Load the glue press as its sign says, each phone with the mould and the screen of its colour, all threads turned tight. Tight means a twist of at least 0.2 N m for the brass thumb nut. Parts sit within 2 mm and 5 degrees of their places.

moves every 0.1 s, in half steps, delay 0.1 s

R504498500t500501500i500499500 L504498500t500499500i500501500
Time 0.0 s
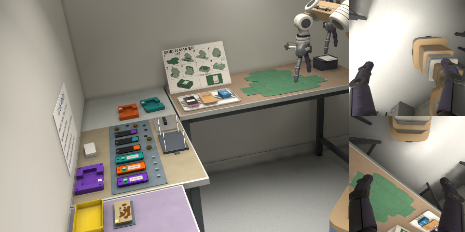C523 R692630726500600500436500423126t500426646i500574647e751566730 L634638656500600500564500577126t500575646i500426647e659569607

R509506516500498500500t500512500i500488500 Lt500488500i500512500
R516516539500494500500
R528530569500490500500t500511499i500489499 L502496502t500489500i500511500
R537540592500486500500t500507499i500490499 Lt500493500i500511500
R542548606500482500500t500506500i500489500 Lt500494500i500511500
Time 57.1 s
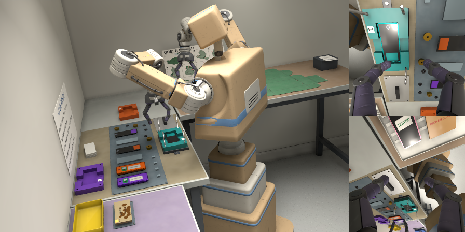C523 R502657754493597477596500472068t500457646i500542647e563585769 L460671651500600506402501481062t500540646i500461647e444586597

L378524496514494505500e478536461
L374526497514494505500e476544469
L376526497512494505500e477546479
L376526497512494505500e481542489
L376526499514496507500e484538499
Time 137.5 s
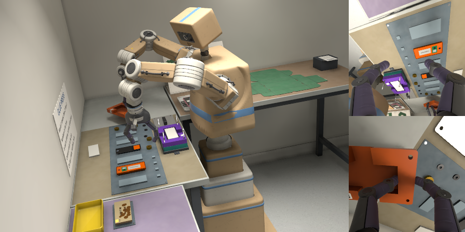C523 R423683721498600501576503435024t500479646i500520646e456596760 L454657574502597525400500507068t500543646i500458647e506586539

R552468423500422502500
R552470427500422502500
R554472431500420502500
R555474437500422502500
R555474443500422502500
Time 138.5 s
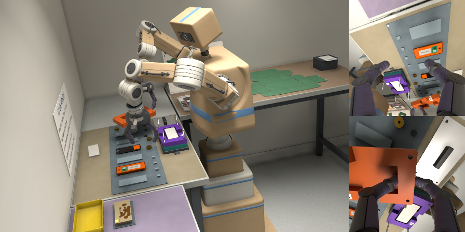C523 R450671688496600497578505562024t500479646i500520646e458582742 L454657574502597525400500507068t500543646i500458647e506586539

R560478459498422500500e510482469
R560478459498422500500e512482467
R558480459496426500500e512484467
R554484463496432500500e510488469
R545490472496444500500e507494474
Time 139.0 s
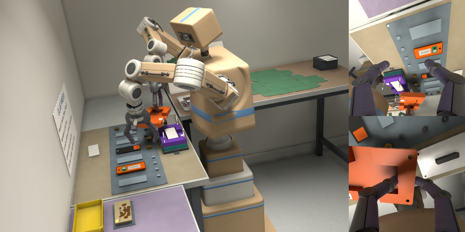C523 R467666676499600495513505599024t500479646i500520646e462576730 L454657574502597525400500507068t500543646i500458647e506586539

R537498476498454500500e503498476
R523508487498470500500e495504482
R514514493498484498500e491510488
Re492508498
R502500502
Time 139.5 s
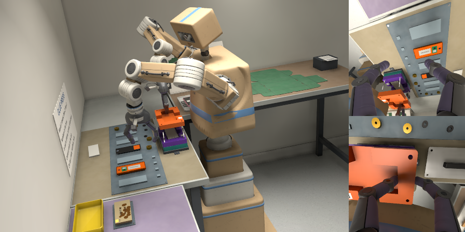C523 R473668671502600495482505598024t500479646i500520646e462576725 L454657574502597525400500507068t500543646i500458647e506586539

R502496502496500500500
hold
hold
hold
hold
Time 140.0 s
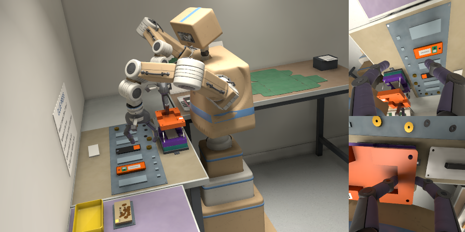C523 R473668671501600494482506598024t500479646i500520646e462576725 L454657574502597525400500507068t500543646i500458647e506586539

hold
R500498504
hold
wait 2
R502502502
R500508504
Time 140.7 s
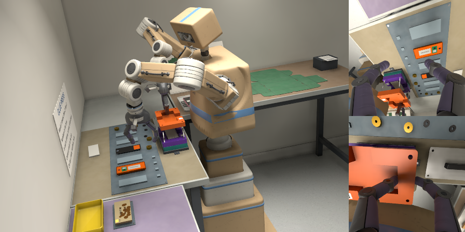C523 R473669671501600494482506598024t500479646i500520646e462576726 L454657574502597525400500507068t500543646i500458647e506586539

R500508504496502500500
R502506504
hold
R502498502
hold
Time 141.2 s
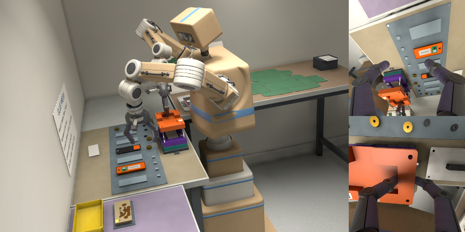C523 R473671671501600493483507598024t500479646i500520646e460578725 L454657574502597525400500507068t500543646i500458647e506586539

Rt500528486i500463481
hold
hold
R502502502
R502508502500500498500
R502510504
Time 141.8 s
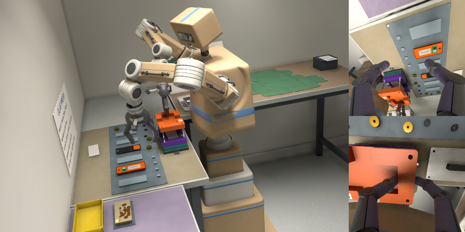C523 R473672671502600494483507598024t500479646i500520646e460579725 L454657574502597525400500507068t500543646i500458647e506586539

R502508504
hold
R502498502
hold
hold
hold
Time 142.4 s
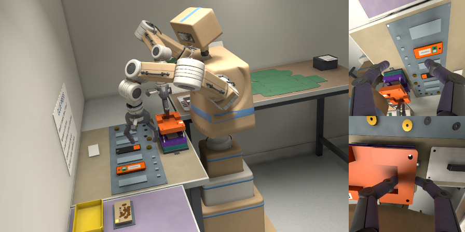C523 R473674671502600494483506598024t500479646i500520646e459579724 L454657574502597525400500507068t500543646i500458647e506586539

R502504502500500502500
R502510500502498502500
R502516500
R502520502500500500500
R502516504
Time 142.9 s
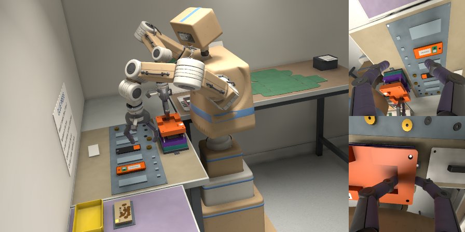C523 R473676671501600496482504598024t500479646i500520646e458581721 L454657574502597525400500507068t500543646i500458647e506586539

R502512502
hold
hold
hold
R502510502
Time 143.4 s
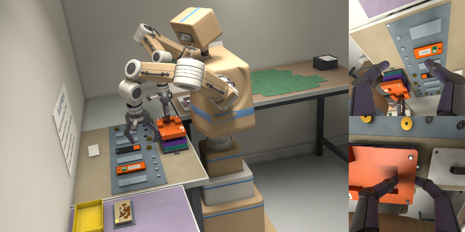C523 R473680671501600496482504598024t500479646i500520646e457583719 L454657574502597525400500507068t500543646i500458647e506586539

R502522502
R502522504496500500500
R502516504494500500500
R502506504494500500500
hold
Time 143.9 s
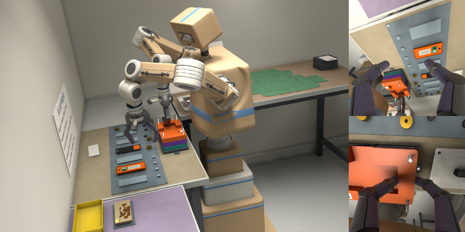C523 R473685671501600494482506598024t500479646i500520646e455586719 L454657574502597525400500507068t500543646i500458647e506586539

hold
hold
R500496500
hold
hold
R500498502
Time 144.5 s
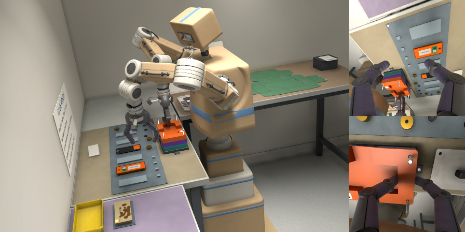C523 R473685671501600494482506598024t500479646i500520646e455586719 L454657574502597525400500507068t500543646i500458647e506586539

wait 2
R502500502500500500500t500515494i500480493 L491512513498518500500
Rt500501500i500499500 L477530525496540500500
R502498502t500498500i500502500 L464550540494560502500
R502490504t500496500i500504500e504492506 L455564550492576504500
R500470504t500490500i500510500e513478515 L449570555492586506500
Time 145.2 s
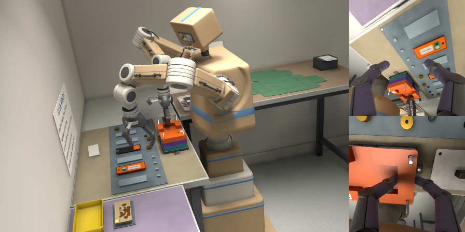C523 R473685671501600494482506598029t500476646i500522646e455586719 L448666579509597520408500539068t500543646i500458647e492587549

R498446506500504500500t500478499i500521500 L449572557492590506500e413530589
R487426519500516498500t500483500i500518501 L451570555494586508500e422544582
R468416538502530494500t500491500i500512500 L455566550497580510500e436548574
R445426561501548490500i500504500 L462560542496568508500e451546561
R430446580501562488500 L472550534498552508500e464540546
